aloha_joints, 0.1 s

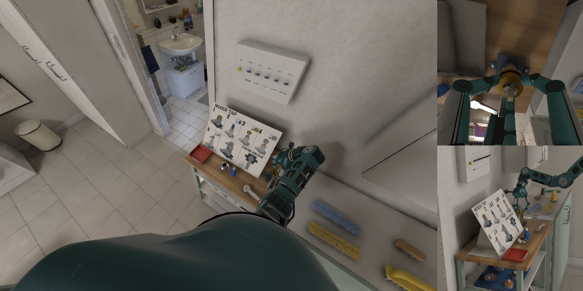R joints 21 35 68 39 -92 106, 571 -120 989, 0 -1 -100, -54 -84 1, 42, tips 0 -30 151, 26 15 152, -25 15 151. Torso joints 825. Base. Camera 98 28 1712, 55 23 -80, 39 -92 0
[0.373, 0.605, 1.180, 0.674, -1.606, 1.858, 0.29, 0.000, -0.030, 0.151, 0.026, 0.015, 0.152, -0.025, 0.015, 0.151, 0.825, 0.000, 0.000, 0.000]

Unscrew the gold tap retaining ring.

[0.376, 0.722, 0.956, 0.699, -1.790, 1.478, 0.18, 0.000, -0.018, 0.147, 0.010, 0.006, 0.145, -0.011, 0.007, 0.145, 0.825, 0.000, 0.000, 0.000]
